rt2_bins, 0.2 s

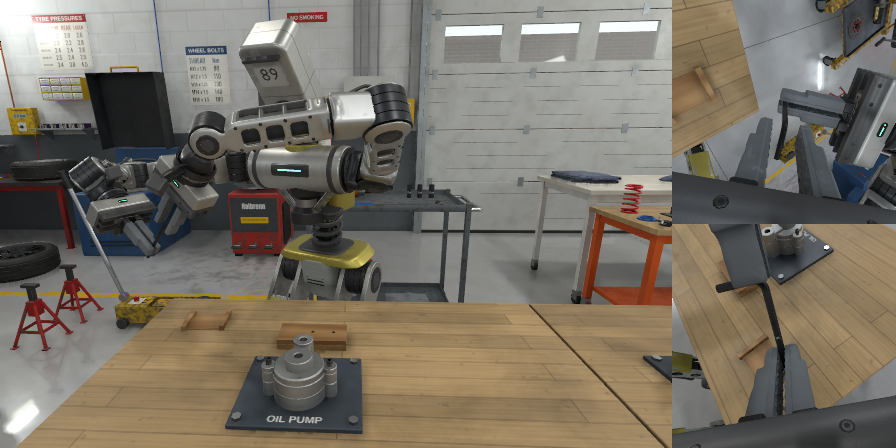R 470 -89 177, 0 77 -64, 100 0 0, 5. L 465 -36 232, 0 -64 -77, 0 -77 64, 22. Base. Camera 911 562 404, -85 -45 -26, -47 88 -1

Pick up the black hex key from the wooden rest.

0 128 128 128 128 128 128 254 128 119 116 128 128 128 204 128 128 128
